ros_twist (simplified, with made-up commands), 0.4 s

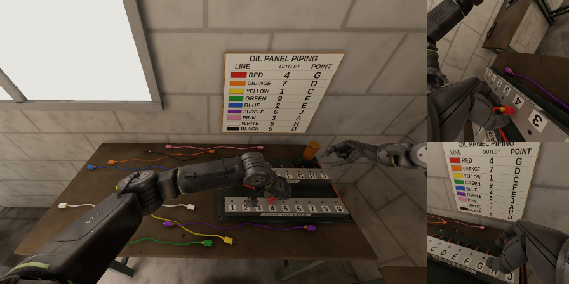R 482 -396 182, 6 60 -80, 100 -7 3, 16, tips 13 19 105, 13 59 105, 5 37 63, -8 34 56, -18 33 50. L 402 -207 79, 27 -5 -96, 21 98 1, 13, tips 13 -21 105, 13 -57 106, 5 -37 63, -9 -34 57, -18 -33 50. Base. Head 0 42. Camera 137 -3 571, 74 0 -67, 0 -100 0

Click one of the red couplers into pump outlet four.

right_twist: {linear: {x: 0.000, y: 0.000, z: 0.000}, angular: {x: 0.00, y: 0.00, z: 0.00}}
right_gripper: {position: 0.016}
right_thumb: {thumb_x: 0.000, thumb_y: 0.000, thumb_z: 0.000}
right_index: {index_x: 0.000, index_y: 0.000, index_z: 0.000}
right_middle: {middle_x: 0.000, middle_y: 0.000, middle_z: 0.000}
right_ring: {ring_x: 0.000, ring_y: 0.000, ring_z: 0.000}
right_little: {little_x: 0.000, little_y: 0.000, little_z: 0.000}
left_twist: {linear: {x: 0.000, y: 0.000, z: 0.000}, angular: {x: -0.02, y: 0.00, z: 0.00}}
left_gripper: {position: 0.008}
left_thumb: {thumb_x: 0.000, thumb_y: -0.013, thumb_z: 0.001}
left_index: {index_x: 0.000, index_y: 0.016, index_z: 0.001}
left_middle: {middle_x: 0.000, middle_y: 0.000, middle_z: 0.000}
left_ring: {ring_x: 0.001, ring_y: 0.001, ring_z: -0.004}
left_little: {little_x: 0.000, little_y: 0.000, little_z: 0.000}
cmd_vel: {linear: {x: 0.000, y: 0.000}, angular: {z: 0.000}}
head: {pan: 0.00, tilt: 0.00}
